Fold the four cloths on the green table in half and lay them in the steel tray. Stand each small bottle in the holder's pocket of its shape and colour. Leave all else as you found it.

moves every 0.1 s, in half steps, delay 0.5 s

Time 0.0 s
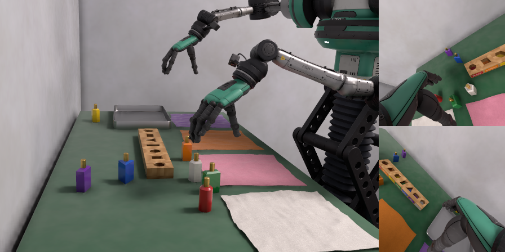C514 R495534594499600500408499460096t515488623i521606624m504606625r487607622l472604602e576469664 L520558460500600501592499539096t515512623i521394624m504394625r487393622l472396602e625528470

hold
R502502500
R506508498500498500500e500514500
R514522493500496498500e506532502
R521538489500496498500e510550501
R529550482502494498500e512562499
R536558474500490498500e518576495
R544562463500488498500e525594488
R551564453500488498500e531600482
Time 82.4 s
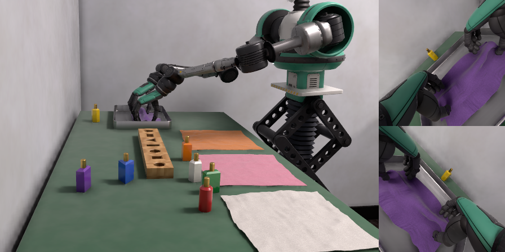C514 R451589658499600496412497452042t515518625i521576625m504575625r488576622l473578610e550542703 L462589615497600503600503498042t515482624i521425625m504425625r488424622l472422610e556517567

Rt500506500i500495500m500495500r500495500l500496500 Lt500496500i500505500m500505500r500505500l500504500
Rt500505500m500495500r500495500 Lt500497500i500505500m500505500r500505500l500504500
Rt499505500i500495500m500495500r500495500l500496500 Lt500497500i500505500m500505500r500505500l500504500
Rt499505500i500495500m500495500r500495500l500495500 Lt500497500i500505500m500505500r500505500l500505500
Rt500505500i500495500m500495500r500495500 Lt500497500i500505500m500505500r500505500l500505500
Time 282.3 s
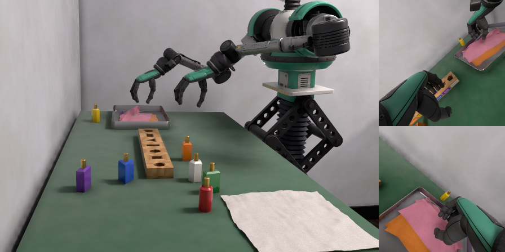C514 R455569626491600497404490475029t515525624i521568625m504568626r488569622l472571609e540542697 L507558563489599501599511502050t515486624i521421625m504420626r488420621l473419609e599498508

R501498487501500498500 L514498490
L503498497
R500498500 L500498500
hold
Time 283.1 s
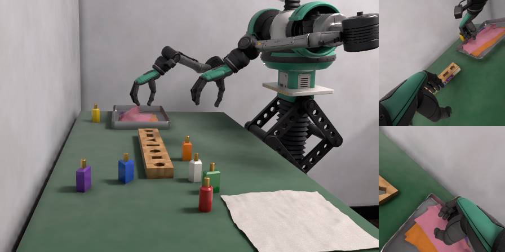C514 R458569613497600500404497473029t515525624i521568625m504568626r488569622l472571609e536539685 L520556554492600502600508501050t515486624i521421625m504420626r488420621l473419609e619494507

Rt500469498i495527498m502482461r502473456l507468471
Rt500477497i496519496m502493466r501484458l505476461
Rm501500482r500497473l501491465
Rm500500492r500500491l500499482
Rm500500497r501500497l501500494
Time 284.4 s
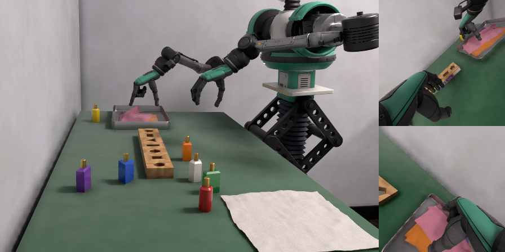C514 R457570612497600500403497475058t515496624i515593626m506544574r490540566l479539560e536539683 L520556554492600502600508501050t515486624i521421625m504420626r488420621l473419609e619494507

R492520477499512498500t500502500i500498500m500499500r499500500l500501500
R493520481t501510499i501489499m500500499r500500499l500500499
R496520485t499494500i499506500m500500502r500500501l500500501e496486485
R495520489e493486491
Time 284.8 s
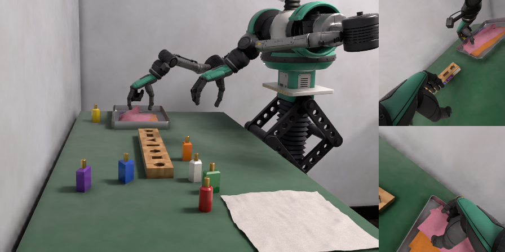C514 R455574607499600500401499485038t515510624i515583625m506544574r490540566l479539560e535537677 L520556554492600502600508501050t515486624i521421625m504420626r488420621l473419609e619494507

R495518491m500500501e496490493
R498518494t500498500e496494495
R501514496e498494499
R499514498e496496501
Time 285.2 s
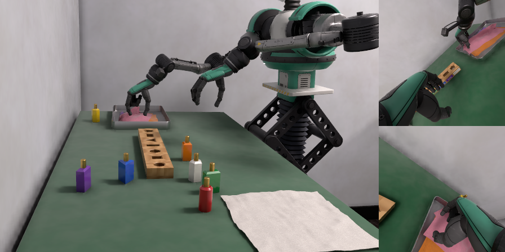C514 R453578603501600500400501492024t516520624i516573625m506543573r490540565l479539559e535534669 L520556554492600502600508501050t515486624i521421625m504420626r488420621l473419609e618494507

R500512500500502500500e496496501
R500512500e497496503
R500508500e497494503
R501510502e497496503
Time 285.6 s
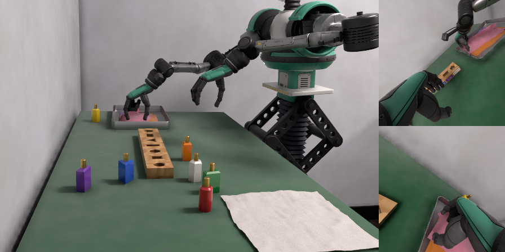C514 R453582601500600500400500492033t515514624i515580625m506543574r490540566l479539560e534532668 L520556554492600502600508501050t515486624i521421625m504420626r488420621l473419609e618494507

R500506500e497496503
Re499498502
R500500500
hold
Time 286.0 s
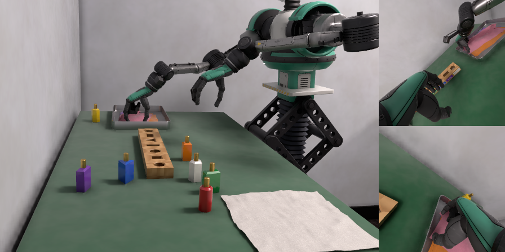C514 R453585601500600500400500492033t515514624i515580625m506543574r490540566l479539560e533530668 L520556554492600502600508501050t515486624i521421625m504420626r488420621l473419609e619494507

hold
R498500501t500496500i500504500
R496502501e497490497
R498504499t500497500e496488499
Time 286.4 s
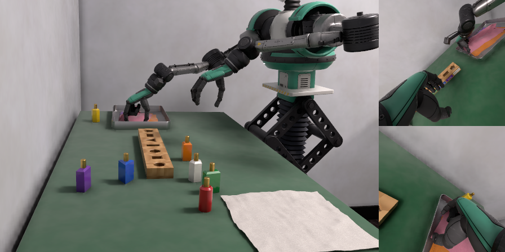C514 R453586601500600500400500492033t515514624i515580625m506543574r490540566l479539560e532530668 L520556554492600502600508501050t515486624i521421625m504420626r488420621l473419609e619494507

R498504501e496492499
R501510502e498500501
R500510500
R500510500
R500508500
R500508500
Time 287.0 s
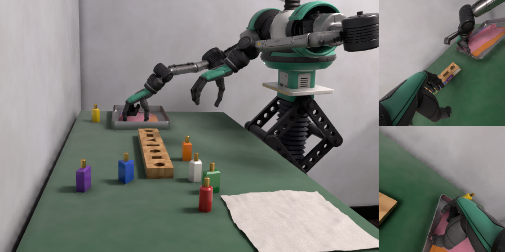C514 R452587600500600500400500492038t515511624i515583625m506543574r490540566l479539560e532528668 L520556554492600502600508501050t515486624i521421625m504420626r488420621l473419609e619494507

hold
hold
hold
Rt501500501i501500501
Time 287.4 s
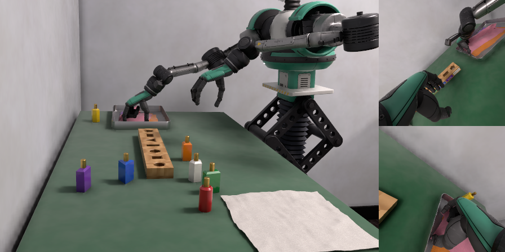C514 R452589601500600500400500492038t515510624i515583625m506543574r490540566l479539560e532528667 L520556554492600502600508501050t515486624i521421625m504420626r488420621l473419609e618494507

R502506501t501501501
R502506499500496500500
R501508498500492500500e496498507
R501508498499490498500t501502500i500497500
R501508498499488498500t502509499i501491499m500500497r500500498l500500498
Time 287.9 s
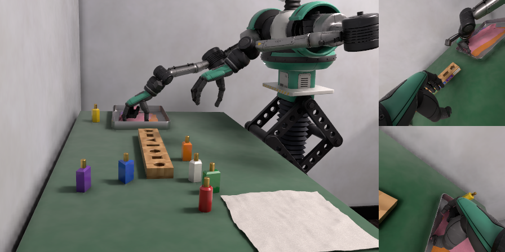C514 R452589600500600500400500492039t514510624i515583625m506543574r490540566l479539560e532528667 L520556554492600502600508501050t515486624i521421625m504420626r488420621l473419609e619494507

R501508498500486500500t501516498i501484498r500500497
R501508498500486500500t501515498i501485498m500500497l501500497
R501508498502488499500m500500497r500500497
R501506498500490500500m500500497r500500497l501501498
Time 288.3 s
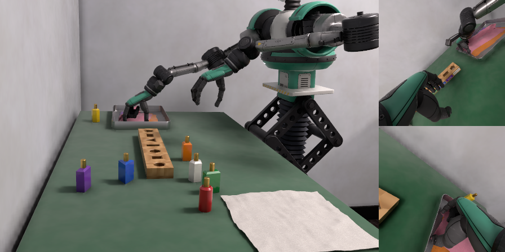C514 R452589600500600500401500488038t514511625i515583626m506543574r490540566l479539560e531528668 L520556554492600502600508501050t515486624i521421625m504420626r488420621l473419609e618494507

Rt500501501i500499501m500500497l501500498
Rt500499501i500501501m500500497r500501497l500500498
Rt500498501r500501499l500501498
Rt500499501m500500501l500501500
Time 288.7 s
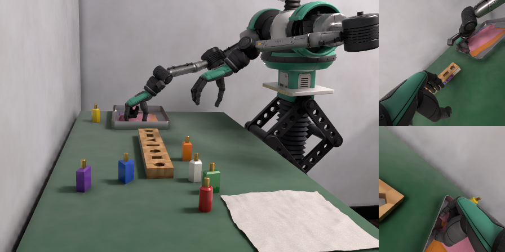C514 R452589599500600500402500479017t515524623i516568624m506544571r490540563l479539557e531528669 L520556554492600502600508501050t515486624i521421625m504420626r488420621l473419609e619494507

Rt500502500i500498500m500500503r500500502l500500502
R503506503t501514497i501486497m500500502
R505506505t503527490i504473490m500500499r500501500l500500499
R509506504502498499500t504533485i505468484m500500497r500501498
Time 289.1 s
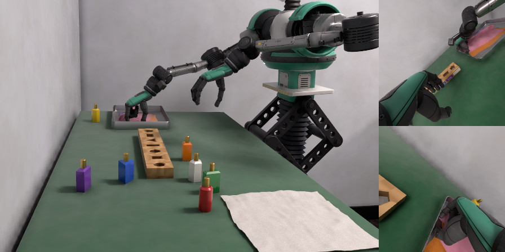C514 R452589599499600500403499476013t515527623i516567624m506544567r490540560l479540554e531528670 L520556554492600502600508501050t515486624i521421625m504420626r488420621l473419609e619494507

R511502503t503525488i504478488m500500497r500500497
R514500504500496500500t503521490m500500497r499500497l500501498
R514500504t504522490i503479489l500501498
R514500504500498500500t505524488i504477488m500501498r500501498l500501498
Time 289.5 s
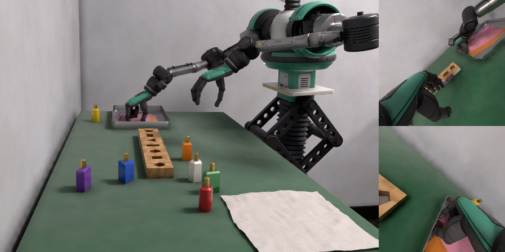C514 R452589599499600500403499476002t515534622i516559623m507543569r490541561l478540556e531528670 L520556554492600502600508501050t515486624i521421625m504420626r488420621l473419609e619494507

R514500504499498498500i505476487
R512500505499496498500t506525487i505474486m500501498r500501499l500500499
R512500505500496500500t506526487i505474485r500501499
R514502504i505474484
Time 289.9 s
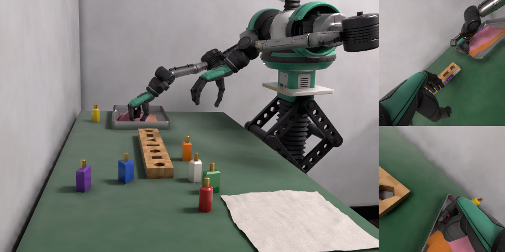C514 R455590600500600500403500474000t514543620i517551621m507544565r490541558l478541553e531530673 L520556554492600502600508501050t515486624i521421625m504420626r488420621l473419609e619494507

R514502504500498500500t506526487i505475485
R514502504t506523489i505477487
R514502504502496499500t506521490i504479489
R512502505t506519492i504481491
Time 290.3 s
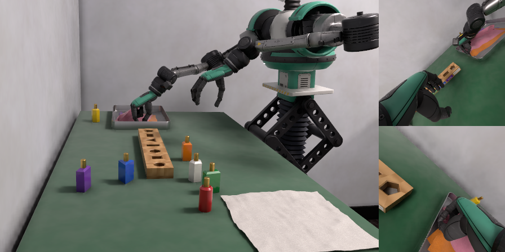C514 R457590601500600500404500472000t513543620i517550622m507545563r490542557l478542551e531531676 L520556554492600502600508501050t515486624i521421625m504420626r488420621l473419609e619494507

R511502503499498498500t505517493i503482492
R511504503499498498500t505515494i503484493
R511504503500498500500t504514495i502486494
R507504504500498500500t503511496i501489495
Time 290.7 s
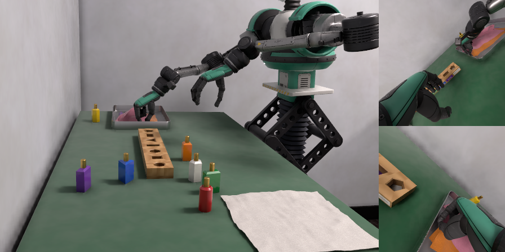C514 R460589602500600500404499471000t512544621i517551623m507545562r490543556l478542551e532533679 L520556554492600502600508501050t515486624i521421625m504420626r488420621l473419609e619494507

R505504503t503509497i501491496
Rt503507498i501493497
Rt503505499i501494498
Ri501495499
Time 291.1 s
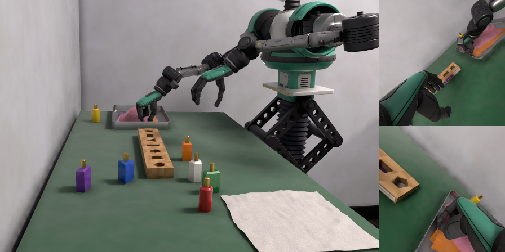C514 R463589602500600500405500469000t513543622i517551624m507545562r490543556l478542551e532534682 L520556554492600502600508501050t515486624i521421625m504420626r488420621l473419609e619494507

Rt503503499i501497499
Rt502500500i500499500m500500501r500500501
Rt502500500i499500500m500500503r500499502l501499502
Rm500499505r500499503l501499503
Rt502500500r500499503l501499503
Ri500501500m500499504r500499503l501499503
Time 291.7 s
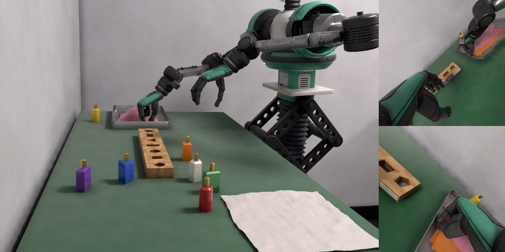C514 R463589602500600500405500468000t513542623i517552624m507545562r490543556l478542551e533534683 L520556554492600502600508501050t515486624i521421625m504420626r488420621l473419609e619494507

Rr500499503
Rm500500502
R501500502t502503500i500497500
R501494502t502505499i501495499m500501498r500501498l500501498
R500486500t502506499i501494498m500500497r500500497
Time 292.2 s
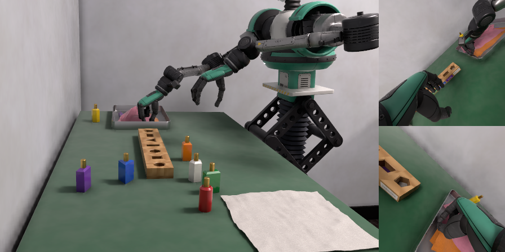C514 R464589602500600500405500468000t514540623i517552625m507544567r490542559l479540554e533534683 L520556554492600502600508501050t515486624i521421625m504420626r488420621l473419609e619494507

R499482498t502504499i501496498m500500497r500500497
R500486500t501497501i499504501m500500506r500499506l500499505
hold
hold
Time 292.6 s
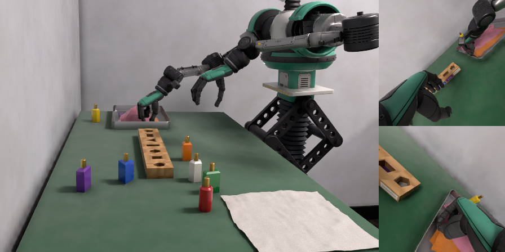C514 R464589603500600500405500468000t514541623i517553625m507544570r490541562l479540556e532534683 L520556554492600502600508501050t515486624i521421625m504420626r488420621l473419609e619494507

Rm500500502
R498498499t500494500i499506500
R498494499t500489500i499511500
R498490499t500484500i499516500
